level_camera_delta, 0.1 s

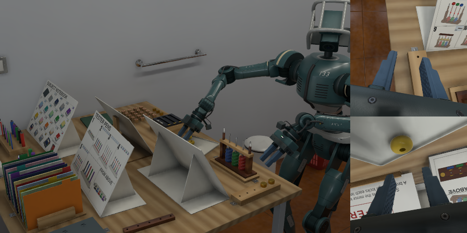R 22 928 1942, -60 71 -37, 51 -1 -86, 40. L 338 797 1477, -69 70 -19, -28 -1 96, 35. Base. Camera 994, 0 38 92, 100 1 0

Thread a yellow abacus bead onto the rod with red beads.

R501506500500500500500 L500500500 B500500500
